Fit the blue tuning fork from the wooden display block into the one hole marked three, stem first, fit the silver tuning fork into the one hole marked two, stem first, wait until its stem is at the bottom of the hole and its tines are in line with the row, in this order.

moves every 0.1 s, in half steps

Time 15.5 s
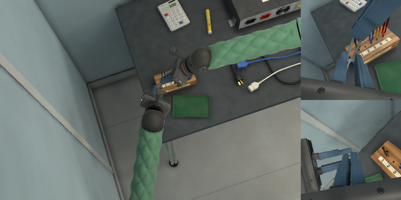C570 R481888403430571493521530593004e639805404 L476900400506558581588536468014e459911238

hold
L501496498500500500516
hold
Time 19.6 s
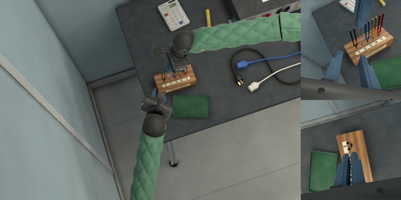C570 R486902419468594491472500596004e627817411 L477895395506558581588536468030e457910234

R502510497
R502518497
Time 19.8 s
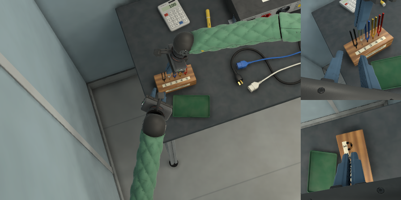C570 R487904419468594491472500596004e627817412 L477895394506558581588536468030e457910234

R501518498
R501514498
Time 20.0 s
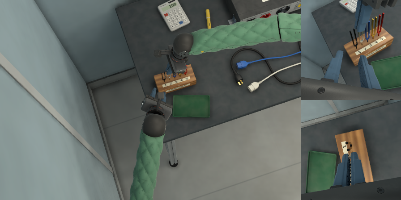C570 R486906420468594491472500596004e626818412 L477895395506558581588536468030e457910234

R502510497
R502504497
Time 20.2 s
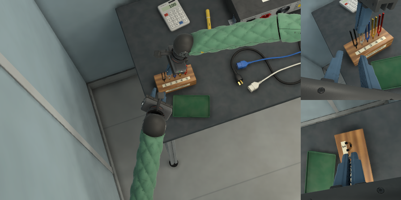C570 R486907419468594491472500596004e626818412 L477895395506558581588536468030e457910234

hold
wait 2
R501500498500500500520
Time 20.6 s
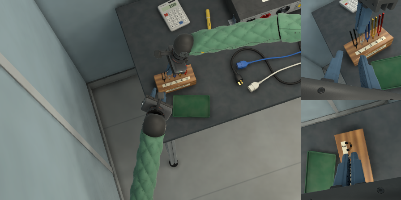C570 R487907419468594491472500596004e626818412 L477895395506558581588536468030e457910234

hold
hold
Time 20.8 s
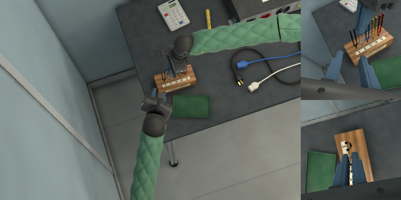C570 R487907420468594491472500596018e626818412 L477895394506558581588536468030e457910234

hold
R500496496
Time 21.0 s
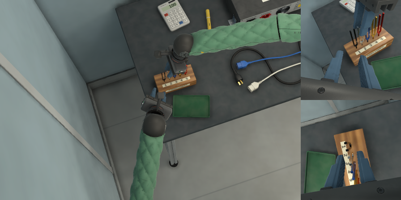C570 R486908420468594491472500596024e626818412 L477895395506558581588536468030e457910234

hold
R502488497500500500540
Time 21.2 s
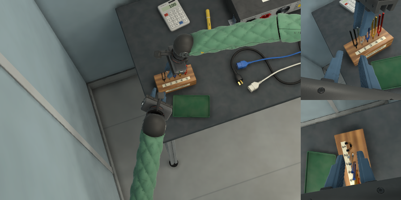C570 R486907419468594491472500596034e626818412 L477895395506558581588536468030e457910234

R502476497500500500540
R502450497500500500526
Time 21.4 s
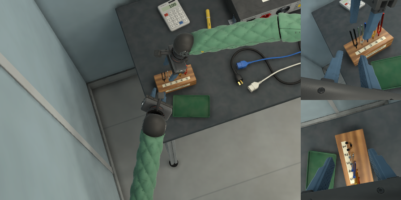C570 R487905419468594491472500596070e626818412 L477895395506558581588536468030e457910234

R504422498
R512400500
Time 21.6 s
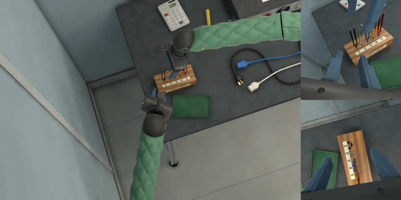C570 R487896420468594491472500596070e628816411 L477895395506558581588536468030e457910234

R522398502e513488494
R524414503e514494497
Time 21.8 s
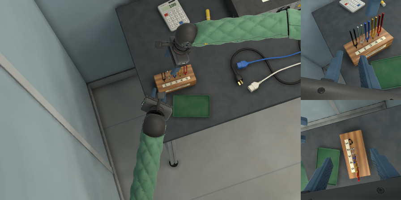C570 R489886420468594491472500596070e631813410 L477895394506558581588536468030e457910234

R520440503e503498499
R512466500
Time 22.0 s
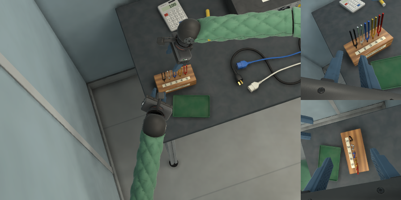C570 R491881421468594491472500596070e634812409 L477895394506558581587536468030e457910234

hold
hold
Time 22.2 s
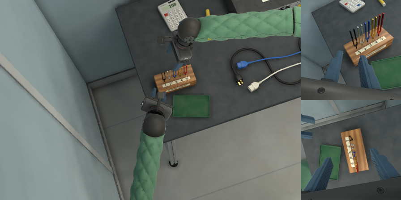C570 R491881421468594491472500596070e635812409 L477895395506558581588536468030e457910234

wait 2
L502496497
hold
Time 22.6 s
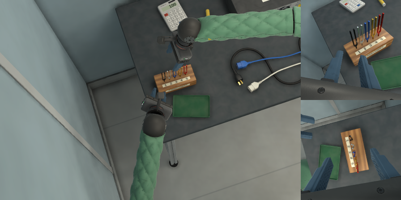C570 R491881421468594491472500596070e635812409 L477895395506558581588536468030e457910234

R501496498
hold
hold
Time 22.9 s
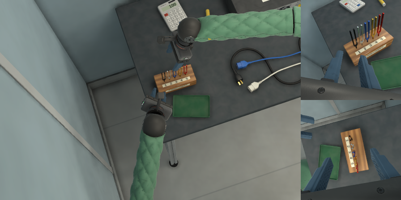C570 R491881421468594491472500596070e635812409 L477895395506558581588536468030e457910234

hold
hold
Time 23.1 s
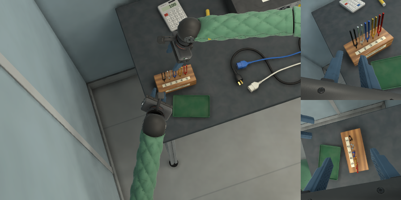C570 R491881421468594491472500596070e635812409 L477895395506558581588536468030e457910234

hold
hold
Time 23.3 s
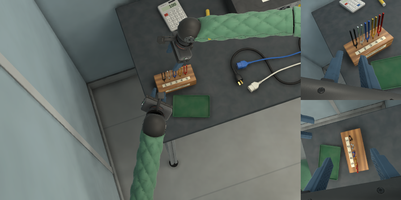C570 R491881421468594491472500596070e635812409 L477895394506558581588536468030e457910234

hold
hold
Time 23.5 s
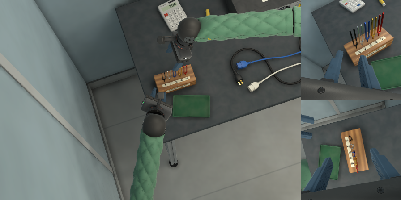C570 R491881421468594491472500596070e635812409 L477895394506558581588536468030e457910234

done
